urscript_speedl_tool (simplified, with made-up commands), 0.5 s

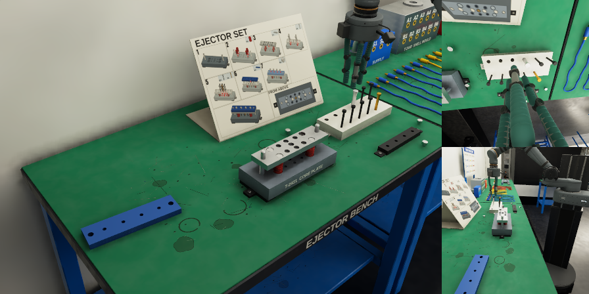R 395 586 1220, 1 100 0, 19 0 98, 30. Base. Camera 722, 0 56 83, 100 0 0

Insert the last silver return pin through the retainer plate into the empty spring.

speedl(in_tool([-0.033, 0.061, 0.036, 0.00, 0.00, 0.00]), a=5)
rq_move(195)
set_base([0.000, 0.000, 0.000])
